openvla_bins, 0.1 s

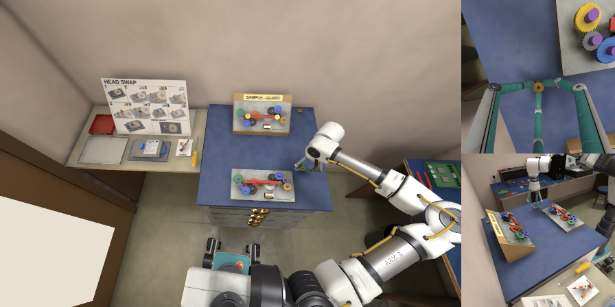R 353 73 966, 0 48 88, -73 -60 33, 20, tips 0 -16 199, 15 9 199, -14 9 199. Base. Camera 908, -1 -48 -88

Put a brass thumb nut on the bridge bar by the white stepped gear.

119 129 117 128 123 118 8 128 128 128 128 128 128 128 128 128 128 128 128
